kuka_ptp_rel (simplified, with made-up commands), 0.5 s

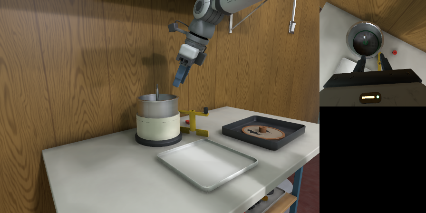R joints 15 -3 100 10 58 141, 537 -93 201, 45 4 -89, 32 -94 12, 42. Torso joints 240. Camera 136 413 262, 68 -70 -22, -72 -69 -3

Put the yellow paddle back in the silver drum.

PTP_REL {A1 6.61, A2 -0.35, A3 11.43, A4 6.83, A5 -12.69, A6 -8.40}
